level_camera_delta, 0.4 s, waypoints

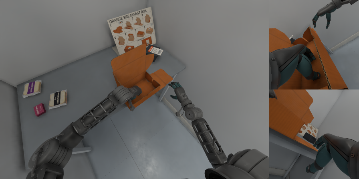R 276 637 355, -21 72 66, -19 -69 70, 77, tips 15 1 124, 21 92 126, 4 92 126, -13 93 122. L 2 619 294, -11 99 12, -72 0 -69, 49, tips 15 -14 124, 20 -77 124, 4 -79 125, -12 -80 122. Base. Camera 1436, 0 87 49, 100 0 0

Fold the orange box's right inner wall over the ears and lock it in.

R506512489512506500500t500500500i500500500m500500500r500500500 L497512497498500502502t500500500i501496502m500500500r500500499 B500500500
